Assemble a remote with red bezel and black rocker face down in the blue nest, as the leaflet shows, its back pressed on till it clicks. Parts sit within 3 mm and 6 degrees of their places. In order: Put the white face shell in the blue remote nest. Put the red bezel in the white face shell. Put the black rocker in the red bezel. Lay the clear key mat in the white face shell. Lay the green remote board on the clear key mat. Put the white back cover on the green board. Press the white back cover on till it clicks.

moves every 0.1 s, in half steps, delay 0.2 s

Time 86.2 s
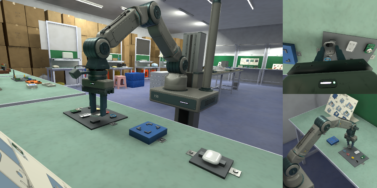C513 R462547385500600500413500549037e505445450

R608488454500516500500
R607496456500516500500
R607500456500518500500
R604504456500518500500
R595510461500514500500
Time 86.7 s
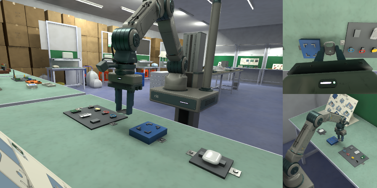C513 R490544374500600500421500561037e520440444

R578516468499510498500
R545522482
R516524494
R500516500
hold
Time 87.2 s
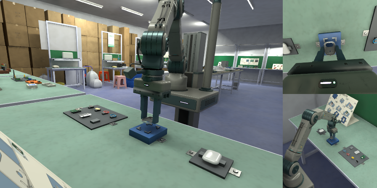C513 R506548368500600500426500567037e528441440

hold
hold
R500508503
R498516504
R498518504
R498516501
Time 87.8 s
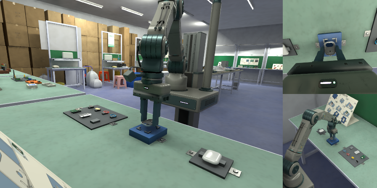C513 R506550368500600500426500567037e527443439

R498512501
R500510500501502502507
hold
R500502500500500500500
hold
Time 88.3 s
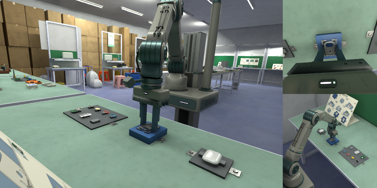C513 R505553368500600500426499568044e527444437

hold
hold
R502488499
R497474503
R480462520
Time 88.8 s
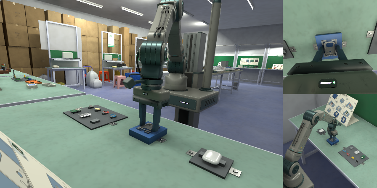C513 R505553368500600500426500567044e527444438

R460460539500500500497
R440466559500498500500
R429478568
R425490575502496499500
R423496576
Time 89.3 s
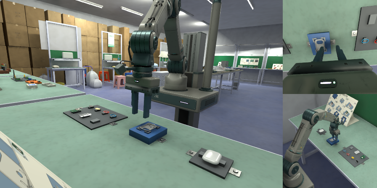C513 R496545377500600500425500567041e525438444

R423498576500498500500
R422500575501498502497
R422502575501496502500
R423506574
R431512567500498500500
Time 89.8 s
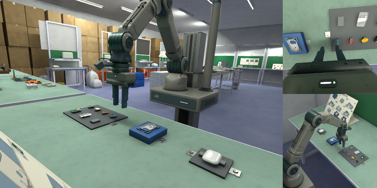C513 R474544398500600500424500564038e515433457

R442520558
R465526536
R485524513
R500516500
hold
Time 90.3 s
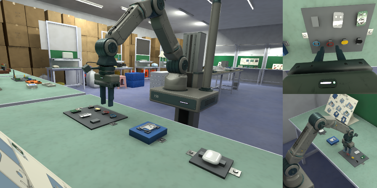C513 R462549410500600500423500564038e508434461

R500500500
hold
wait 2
R500506500
R500514500
R500522500
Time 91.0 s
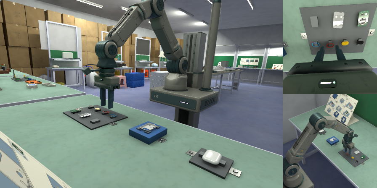C513 R462550410500600500423500564038e508435461

R499526498
R500522500
R500516500
hold
R500502500
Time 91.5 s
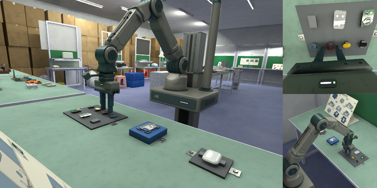C513 R462555410500600500423500564038e506437459

R500500500500500500488
hold
hold
hold
hold
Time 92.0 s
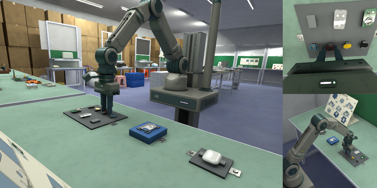C513 R462556410500600500423500564028e505438458

hold
R500488500
R503474497
R517456480
R537450460
R556458439
R569474427
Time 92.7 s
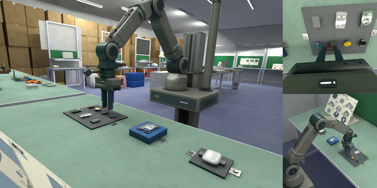C513 R465548406500600500423500564028e510434459

R576486419
R577492418
R576498419
R576502419
R577504418
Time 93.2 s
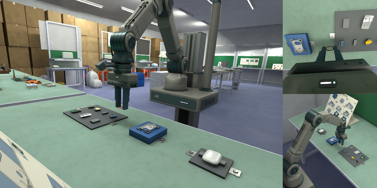C513 R484544386500600501423499564028e519436450

R574508421499498498500
R565514431
R549522447
R529524470498500501500
R509522489
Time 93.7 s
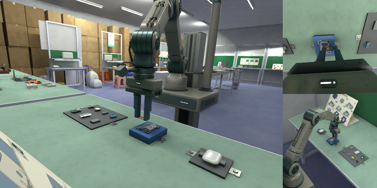C513 R502547368500600501422500563028e526443439

R500512500
R498504501
hold
hold
R500504500
R500508500
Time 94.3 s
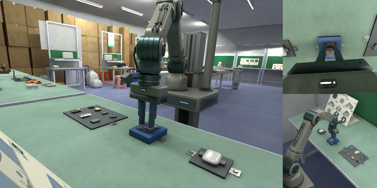C513 R503550366500600500422500563028e526444438

R500510500
hold
hold
hold
R501500502500500500507
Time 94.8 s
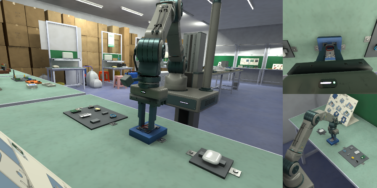C513 R503552366500600500422500563028e526445437

hold
R500500500
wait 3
R498488501
R494474505
R475466526
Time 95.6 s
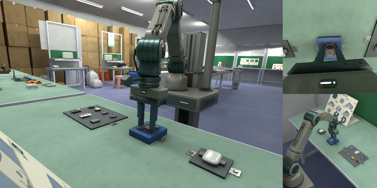C513 R503552366500600500422500563035e526445437

R452468549500502500500
R433476566502504499500
R423484574502506499500
R420490579500506500500
R419494580500506500500
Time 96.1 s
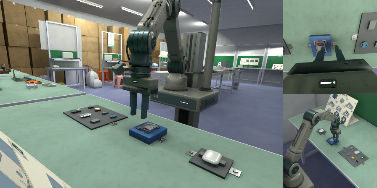C513 R493545376500600500423500564035e521438446

R420496579500506500500
R420498579500506500500
R420498579500506500500
R420500579502506499500
R420502576503508500500
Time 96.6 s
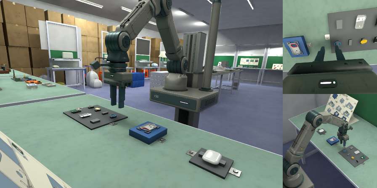C513 R472543397500600499427500569035e513434457

R420502579501508502500
R420504579500506500500
R422506578500506500500
R426512571
R437518562500504500500
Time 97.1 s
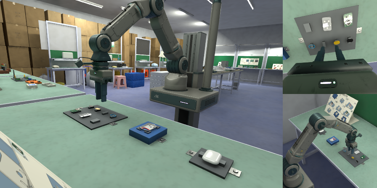C513 R451544417500600500431500573035e504434465

R460524539500502500500
R483526517
R498518501
hold
hold
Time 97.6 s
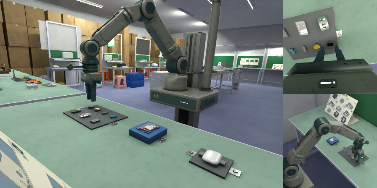C513 R440549427500600500433500574035e498438468

hold
R500506500
R497514500
R497522500
R497526500
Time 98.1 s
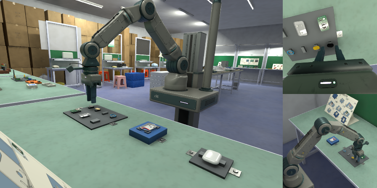C513 R440551427500600500433500574035e497438467

R498524501
R498516501
hold
R500502500
R500500500500500500489
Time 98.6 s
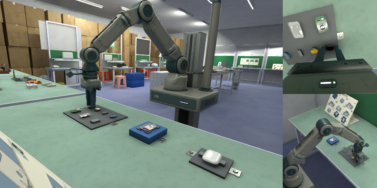C513 R439556427500600500433500574035e495441466

hold
R500500500
hold
R500500500500500500497
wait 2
R500488500
R505472496
R525458476
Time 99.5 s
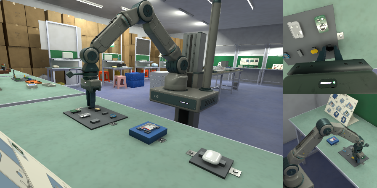C513 R439556427500600500433500574026e495440466

R546454455
R567462434
R577474424
R583486418
R583490418500498500500
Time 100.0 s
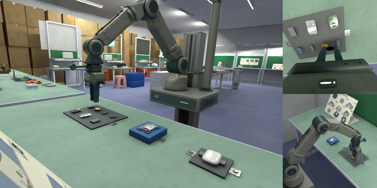C513 R450546417500600500433500574026e505435463

R583494418
R583496418
R583500418
R583500418
R583502418
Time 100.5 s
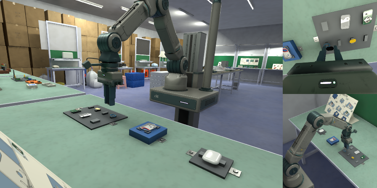C513 R471544396500600501432499574026e515435454

R583502418
R583506418499498498500
R581508420
R572514430
R557518443498500501500
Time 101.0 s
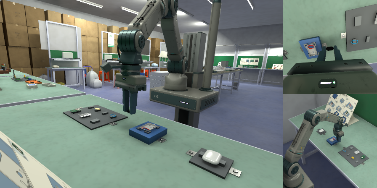C513 R493545376500600500432500573026e524440443

R532524467
R512524487
R500514500
hold
R500500500
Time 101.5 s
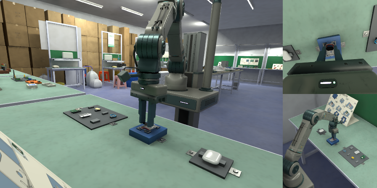C513 R503550366500600500432500573026e528445437

R500500500
R500502500
R500504500
R500508500
R500508500
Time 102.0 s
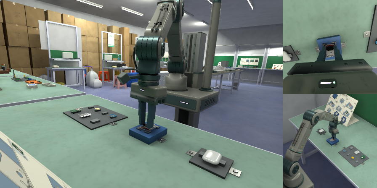C513 R503550366500600500432500573026e527445437

hold
R498502501
hold
hold
hold
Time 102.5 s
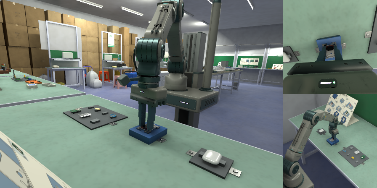C513 R503552366500600500432500573026e527445436

R500500500500500500507
hold
hold
hold
hold
hold
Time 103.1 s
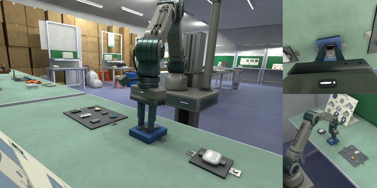C513 R503552366500600500432500573033e527446436

R500500500500500500467
hold
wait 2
R501500502500496500500
R503500503500492500500
R503502503500492500500
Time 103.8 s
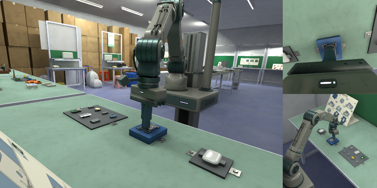C513 R503552366500600500432500573000e527446436

R503506503
R501508502500496500500
R503504503500492500500
R504502505500488500500
R504502505501486502500
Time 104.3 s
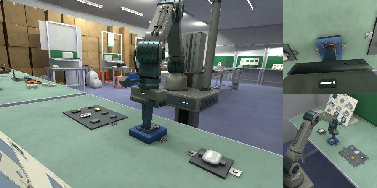C513 R503553366500600500428500569000e527445436

R503500503501490502500
hold
R501498502
R500492500
R499488498500502497534
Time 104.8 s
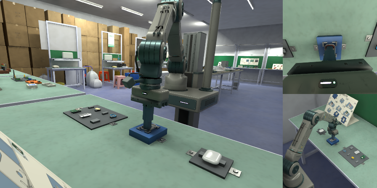C513 R504553367499600500422499563000e527445437

R495486494499506498500
R492488494500508500500
hold
hold
hold
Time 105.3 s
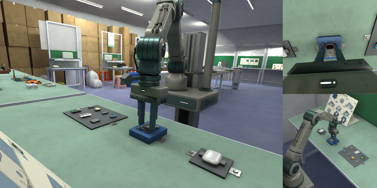C513 R503550366500600500425500566034e527445437

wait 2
R498486501
R491474505
R463468518500502500500
R432474537500502500503
R408482550500504500500
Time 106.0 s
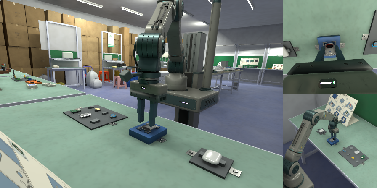C513 R503548366500600500425500566034e527443438

R401488556500504500503
R398496556500506500500e446498533
R396498557500506500500
R396500557500506500500
R396500557500504500503
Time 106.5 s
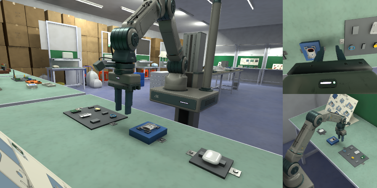C513 R478543380500600500428500569038e514441447

R396504557500504500500
R396506557500506500500
R404512554
R416518546501504502500
R445524528
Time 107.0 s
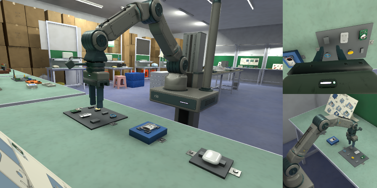C513 R451544394500600500431500572041e501445453

R478528511
R497518503
R500508500
hold
hold
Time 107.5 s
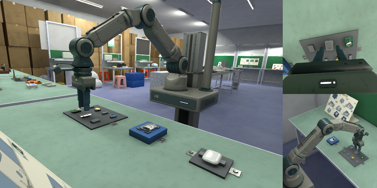C513 R441550399500600500432499573041e497449454

R503506500
R503512500
R504522499
R504526499499500498500
R503524500
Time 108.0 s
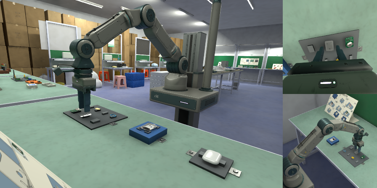C513 R442551399499600500432499573041e497450453

R500516500
hold
hold
R500500500500500500487
hold
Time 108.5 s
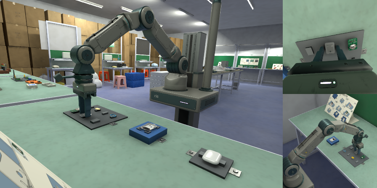C513 R442556399500600500432500573041e496451453

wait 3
R500500500500500500497
hold
hold
R500488500
R504474499
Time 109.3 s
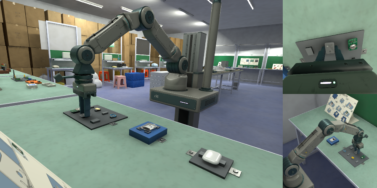C513 R442556399500600500432500573031e496451453

R522458489
R549452477500498500500
R574458463500496500500
R590472457500496500500
R597486454500496500500
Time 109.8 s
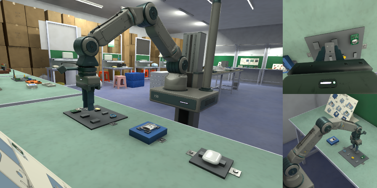C513 R451546395500600500431500572031e502445453

R599490452500494500500
R599494452500494500500
R599498452500494500500
R599502452
R597502451500496500500
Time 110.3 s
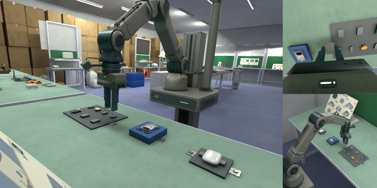C513 R476544383500600500427500569031e515440448

R597504451500494500500
R596508452500494500500
R582516461
R563522469499498498500
R535524483
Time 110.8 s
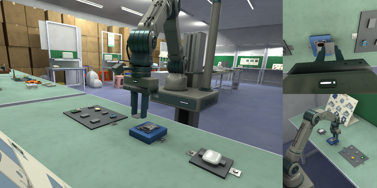C513 R501546371499600500425499566031e526440442

R513522494
R500514500
hold
hold
hold
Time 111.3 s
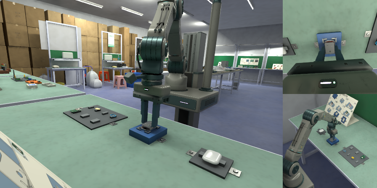C513 R505550369500600500424500566031e527442439

R500504500
R500508500
R500508500501500502500
R500504500501500502506
hold
hold
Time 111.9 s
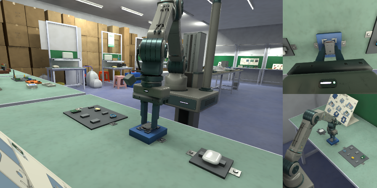C513 R505552369500600500424500566033e527443438

hold
R498488501
R494476505
R470468518
R442468534
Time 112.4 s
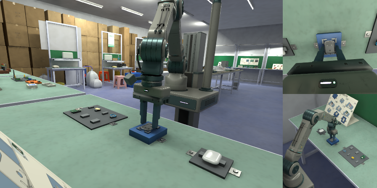C513 R505550369499600500424499566037e527443439

R417476547
R406484554500498500500
R402492555
R402494555502498499503
R402496555502498499500
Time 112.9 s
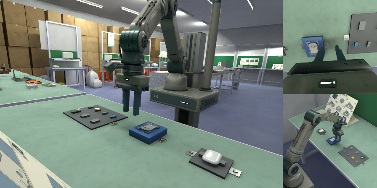C513 R485544380499600500424500565037e519438447

R402498555500496500500
R403500556
R402500558500498500500
R401502556500498500500
R402504555
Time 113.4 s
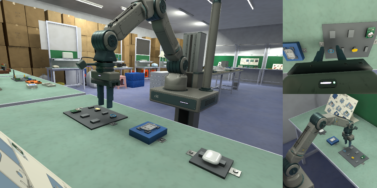C513 R459543394500600500422500563040e507440454

R402504555500498500500
R404506554
R411512553501498502500
R423518545
R452524528
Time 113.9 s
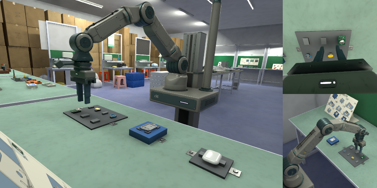C513 R435545408500600500421500562040e494446460

R479526510
R497516500
R500506500
hold
hold
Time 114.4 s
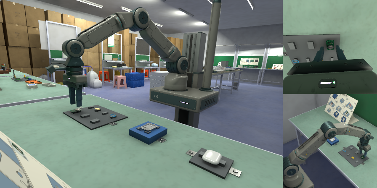C513 R428550412500600500421500561040e490451461

R500506500
R500512500
R500522500
R499526498
R498524501
R498516501
